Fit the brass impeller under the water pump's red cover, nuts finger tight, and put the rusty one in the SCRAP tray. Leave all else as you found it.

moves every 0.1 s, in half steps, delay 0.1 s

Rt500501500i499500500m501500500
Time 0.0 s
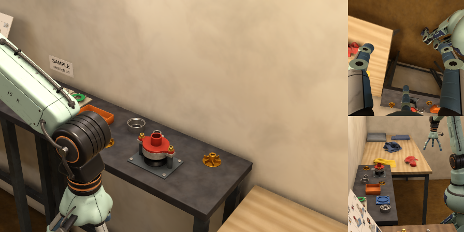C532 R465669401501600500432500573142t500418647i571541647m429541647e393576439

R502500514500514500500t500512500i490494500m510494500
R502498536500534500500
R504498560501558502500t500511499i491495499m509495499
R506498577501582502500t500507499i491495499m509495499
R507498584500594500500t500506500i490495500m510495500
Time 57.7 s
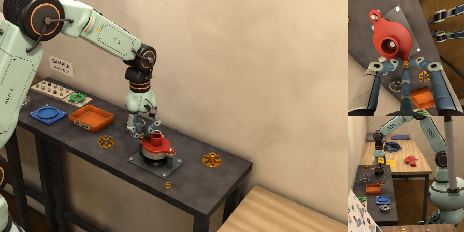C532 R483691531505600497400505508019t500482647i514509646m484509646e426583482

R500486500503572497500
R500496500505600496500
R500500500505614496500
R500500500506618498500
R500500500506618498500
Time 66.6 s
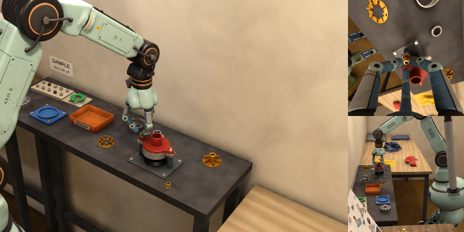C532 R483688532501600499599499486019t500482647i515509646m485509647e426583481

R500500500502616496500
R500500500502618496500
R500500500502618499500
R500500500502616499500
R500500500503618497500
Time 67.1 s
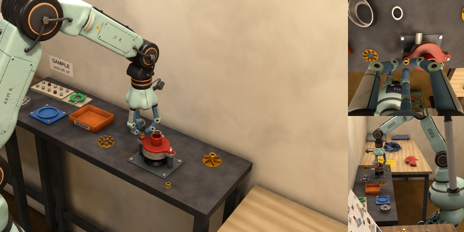C532 R483688532502600499530498405019t500482647i515509646m485509647e426583481

R500502500503614497500
R500512500502586499500
R500520500500554500500t500505500i496497500m504498500
R500514500500524500500
Rt500505500m504498500
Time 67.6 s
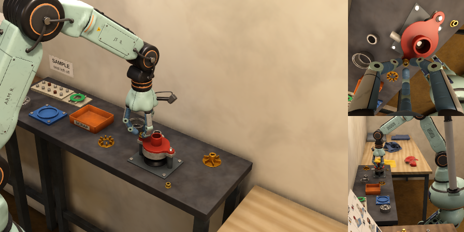C532 R483690532502600499446500416018t500483647i515509646m485508647e427583482

Rt500501500i496497500m505498500
R500500500500500500500i496498500m505498500
Rt500503499i499499499m502499499
Rt500507497i494497496m506496496
R500502500t500511495i489494493m511494493
Rt500512493i486492491m514492491
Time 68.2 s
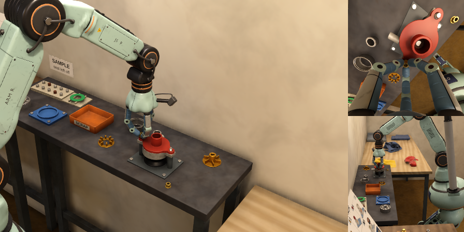C532 R483691532502600499443500418009t500487647i511506646m489506647e427583482

Rt500512494i487492492
hold
Rt500511495m513493492
hold
R499500498500492500500
R499500498498452501500
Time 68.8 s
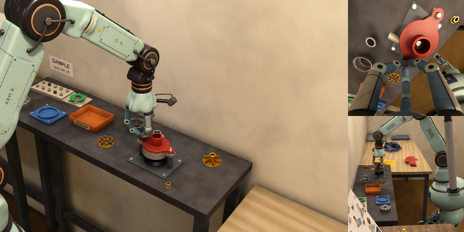C532 R483691532502600499444500417008t500488647i510506646m490506646e427583482

R500500500498408501500
R500500500498388501500
R500498500498386501500
R500500500500384503500
R500500500500384503500
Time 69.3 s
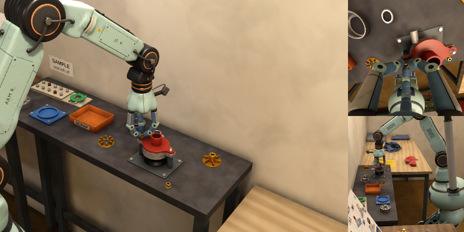C532 R483691532502600499529499404008t500488647i510506646m490506646e427583482

R499500498498384501500
R500500500498384501500
R500500500500386503500
R500500500500386503500
R500500500498386501500
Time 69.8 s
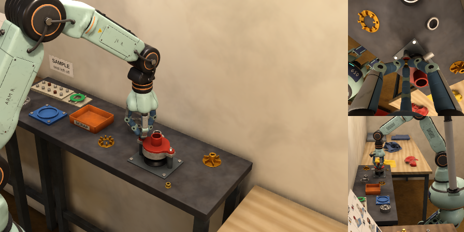C532 R483691532501600500598499483008t500488646i510506646m490506646e427584482

R499500498498384501500
R499500498500386503500
R500500500501386502500
R500500500501384502500
R500498500500384500500
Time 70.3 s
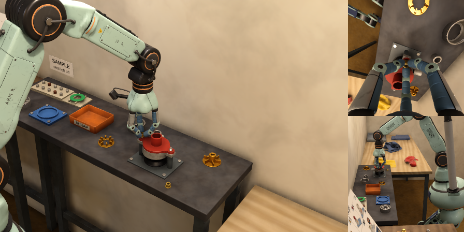C532 R483691532500600500561500579008t500489646i510507646m490506646e427584482

R500500500498386501500
R500500500498388501500
R499500498500386500500
R499498498501386502500i488490492m513491492
R500500500501384502500
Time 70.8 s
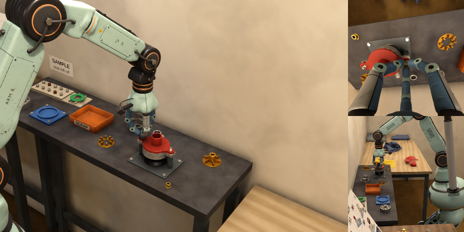C532 R483691532500600500458500591008t500489646i510507646m489506646e427584482

R500500500500386500500
R499498498500384500500
R499500498500394500500t500508496i491493495m510494494
R499500498500434500500t500503498i497498498m504498498
R500500500500476500500t500499500i501501500m499501500
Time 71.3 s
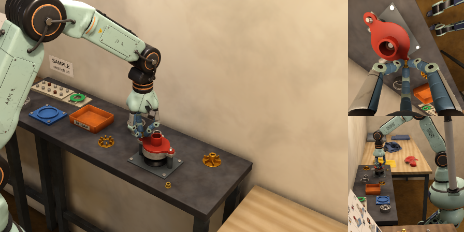C532 R483691532500600500401500512008t500488647i510506646m489506646e427584482

R500500500t500497500i503502500m498502500
Rt500496500i504502500m497503500
Rm497502500
Rm498501500
Rt500499500
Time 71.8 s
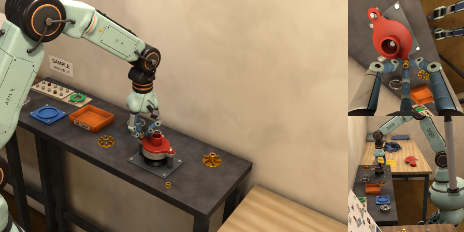C532 R483691532500600500400500507017t500483647i514508646m486508646e427584482

R500498500500504500500
R500488500500518500500t500499500i501500501m499501500
R500480500500538500500
R500484500500572500500
R500494500499602498500
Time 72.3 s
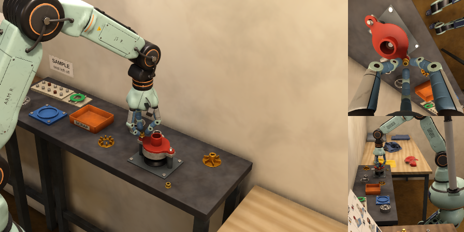C532 R483688532500600500404500529020t500482647i515509647m484509646e426583481

R500500500499614498500
R500500500500616500500
R500500500500618500500
R500500500500618500500
R500500500500616500500
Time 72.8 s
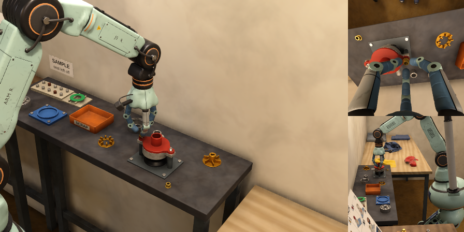C532 R483687531500600500482500598020t500482647i515509647m484509646e426583481

R500500500500616500500
R500500500500618500500
R500500500499616498500
R500500500499618498500
R500500500502620499500
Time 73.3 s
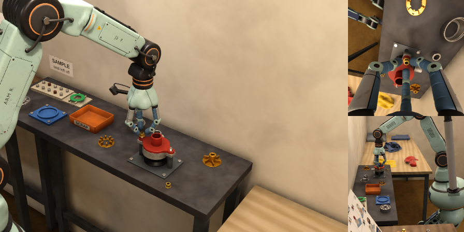C532 R483687531500600500580500560020t500482647i515509647m484509646e426583481

R500500500502618499500
R500500500500618500500
R501500502500618500500
R500500500499618498500
R500500500499618498500
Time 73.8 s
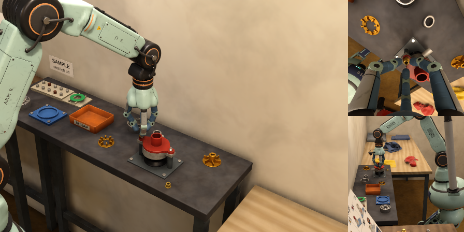C532 R483687532500600500589500454020t500482647i515509647m484509646e426583481

R500500500500618500500
R500500500502616499500
R500500500500618497500
R500500500499618498500
R500502500500612500500
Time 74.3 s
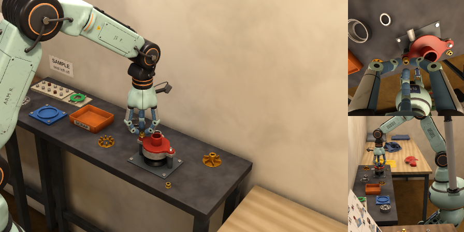C532 R483687532500600500497500400020t500482647i515509647m484509646e426583481

R500512500500584500500
R500520500500554500500t500505500i495497500m504498500
R500516500500526500500
Rt500506500i495497500m504498500
Rt500506500i494497499m504497500
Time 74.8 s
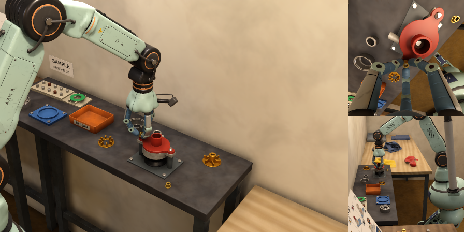C532 R483691532500600500443500418013t500486647i512507647m487508647e427584482

Rt500500499i499499499m504497500
Rt500500499m502499500
Rt500507497i493496496m505497497
Rt500511496i488493494m509495495
Ri488493494m509495494
Rt500510495
hold
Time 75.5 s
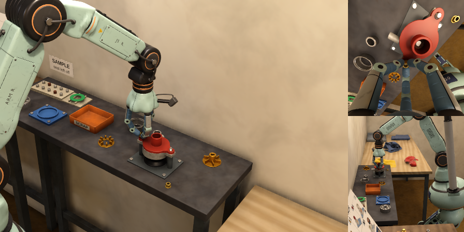C532 R483691532500600500444500417008t500487647i510506647m489506646e427584482

hold
R500500500500452500500t500511495i488492493m511494494
R499498498500406500500i487491492m512494493
R499498498500390500500t500513494i486490491m513493492
R499500498500390500500
R500500500501390502500
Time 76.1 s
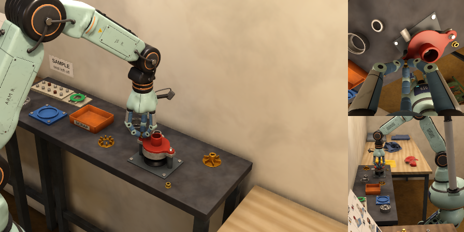C532 R483691532500600500496500400008t500488647i510506647m490506646e427583482

R499498498500390503500
R499498498500388500500
R499500498500388500500
R499498498500388500500
R499498498498390501500
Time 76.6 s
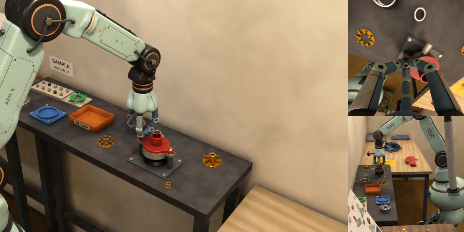C532 R483690532500600500585500448008t500488647i510506647m490506646e427583482

R499500498498390501500
R499498498501388502500
R499498498501388502500
R500498500500388500500
R500498500500390500500
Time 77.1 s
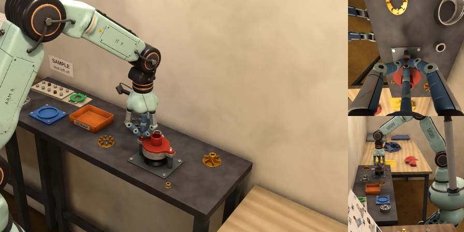C532 R483690532500600501587500549008t500489647i510507647m490507646e427583482

R500496500500388500500
R500496500498388501500
R500498500498390501500
R499498498500388500500
R499496498500390500500
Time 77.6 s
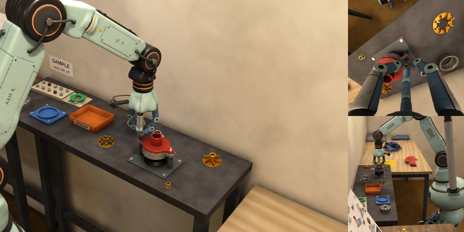C532 R483690532500600500501500600008t500489647i510506647m490507646e427584482

R500498500500390500500
R500498500501388502500
R499498498501388502500
R500498500500398500500
R500498500500436500500
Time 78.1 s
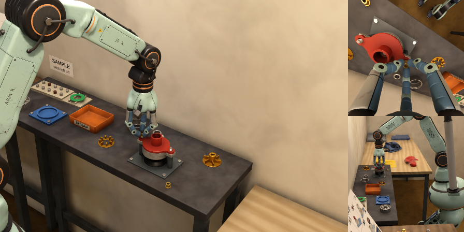C532 R483690532500600500413500550008t500489647i510506647m490507646e427583482

R499496498500478500500
R499492498t500510495i487492492m510493494
R500492500t500508496i489493494m508494496
R501494502
hold
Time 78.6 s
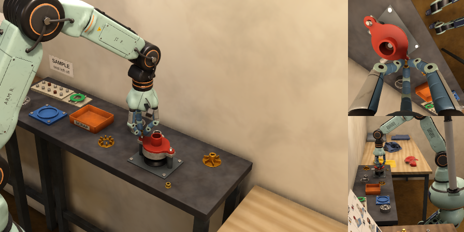C532 R483689531500600500403500523008t500488647i510506647m490507646e427583481

R500500500m509494495
hold
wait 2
R488486495500504500500
R471474488500512500500
R445478476500520500500
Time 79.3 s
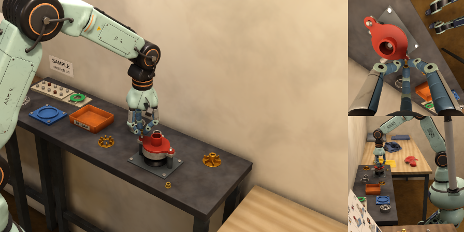C532 R482687531500600500403500525008t500488647i510506647m489507646e425582480

R427498468500528500500
R432538471500534500500t501509495i488492493m509493494
R449576478498538501500
R468592488498534501500
R485588495500528500500t501510495
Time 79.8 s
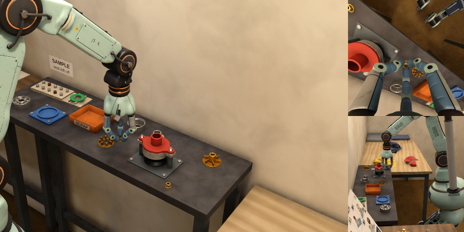C532 R467690525500600500412500547008t500488647i510506647m490507646e418578475

R495568497500518500500t501511495i486492492m511493494
R499546498500508500500t501512494i485491491m512492493
R500524500t501510495i487492492m510493494
R500512500t501509496i489493494m508494496
hold
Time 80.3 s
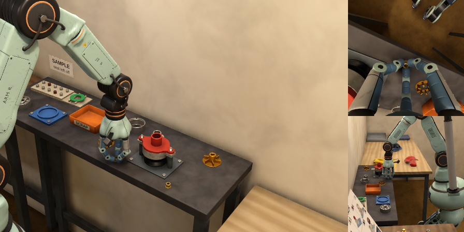C532 R464709524500600500422500563008t500488647i510506647m490506646e424582482

Rt501509496m509494495
Rt501510495i487492492m511493493
Rt501511494i486491491m512492492
R500500500t501512494i485491491m513492492
Rt501512494
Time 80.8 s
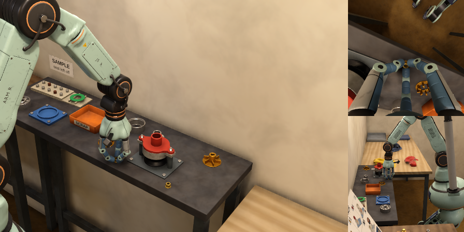C532 R464710523500600500422500563008t500488647i510506647m489506646e424582482

Rt501512494
Rt501512494
Rt501510495i488492493m510493494
Rt500504498i495497497m504497498
Rt500499500i501500500m499500500
Rt500497500i502501500m498501500
Rt500496500i504502500m496502500
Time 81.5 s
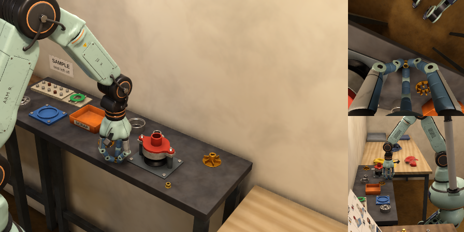C532 R464710523500600500422500562010t500487647i511506647m488507646e424582482

Rt500495500i505503500m495503500
Rm496502500
Rt500498500m499501501
hold
Rm501500500
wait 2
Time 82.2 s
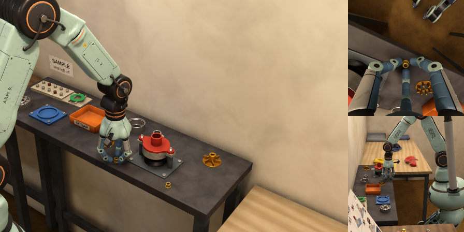C532 R464710523500600500422500562020t500482647i516509647m485509646e424582482

hold
Ri500500499
R501502502
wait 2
R500482500500502500500t500496500i503502501m496502501
R500458500500504500500t500484499i512507500m487507500
R503430500500512500500t500486499
R510410499500520500500t500491500i509505500
